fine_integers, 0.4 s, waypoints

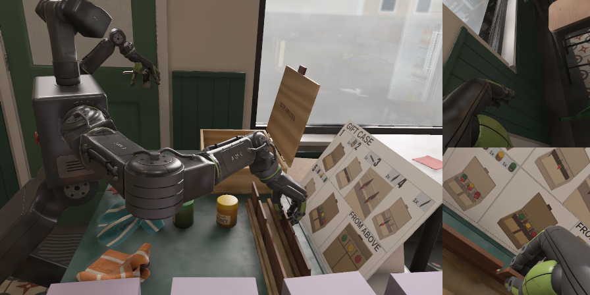R 469 -426 864, -1 0 -100, 93 -37 -1, 0, tips 14 38 125, 19 53 125, 4 53 125, -14 52 123, -29 51 109. L 355 499 1029, 0 0 -100, -100 0 0, 96, tips 15 12 123, 21 -106 124, 4 -106 125, -13 -107 122, -28 -104 102. Base. Camera -17 -988 1347, 43 82 -38, 89 -45 4
46884,-42575,86425,-25991,-17585,67,0,1426,3785,12456,1938,5261,12476,367,5301,12535,-1376,5237,12253,-2869,5103,10943,35512,49863,102948,22196,-22215,3,9600,1505,1197,12309,2111,-10564,12424,396,-10617,12531,-1254,-10692,12153,-2813,-10438,10222,0,0,0

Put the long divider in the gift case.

46918,-42673,87100,-26057,-17469,40,0,2055,7829,10207,1972,3442,11563,474,4247,11970,-1200,4455,11909,-2729,4862,10852,35496,49856,102958,22186,-22205,7,9600,1501,1195,12310,2112,-10563,12425,395,-10616,12531,-1257,-10692,12153,-2815,-10437,10222,-24,-17,-2
